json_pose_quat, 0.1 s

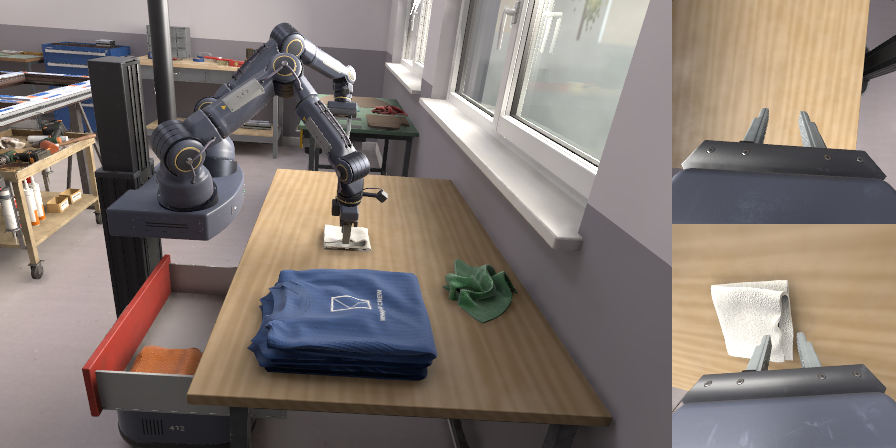R 504 -160 854, 0 25 -97, 3 -97 -25, 36. L 489 376 1011, -1 -42 -91, -100 2 0, 43. Base. Camera 425 -1348 1421, 4 91 -41, 100 -1 7
{"right": {"position": [0.504, -0.160, 0.854], "rotation": [0.128, -0.992, -0.017, -0.003], "gripper": 0.036}, "left": {"position": [0.489, 0.376, 1.011], "rotation": [0.153, 0.684, -0.698, 0.150], "gripper": 0.043}, "base": [0.000, 0.000, 0.000]}

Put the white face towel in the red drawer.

{"right": {"position": [0.507, -0.156, 0.875], "rotation": [0.092, -0.993, -0.078, -0.003]}, "left": {"position": [0.489, 0.377, 1.011]}}
